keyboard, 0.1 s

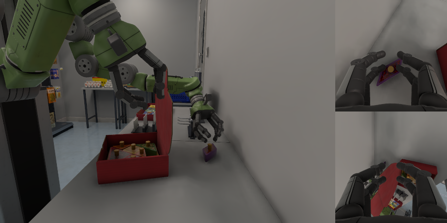R -39 54 384, 44 85 29, -85 50 -17, 24, tips 18 -20 146, 18 20 147, -18 20 147, -18 -20 146. L 164 239 633, 21 66 -72, -96 0 -28, 24, tips 18 20 146, 18 -20 146, -18 -20 147, -18 20 147. Base. Camera 1083, 0 23 97, 100 -1 0

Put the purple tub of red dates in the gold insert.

L> d1 f7
